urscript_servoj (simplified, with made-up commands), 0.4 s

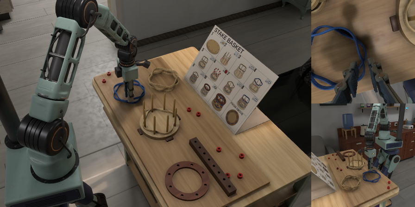R joints -51 39 -2 103 3 38 39, 352 376 898, -1 1 -100, 13 -99 -1, 22. Torso joints 397. Base. Camera 164 -657 1874, 21 68 -70, 96 -29 0
servoj([-0.8840, 0.6735, -0.0363, 1.7996, 0.0552, 0.6714, 0.6771])
rq_move(214)
set_torso([0.397])
set_base([0.000, 0.000, 0.0000])

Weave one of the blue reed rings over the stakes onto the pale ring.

servoj([-0.8824, 0.7025, -0.0341, 1.8014, 0.0564, 0.6399, 0.6756])
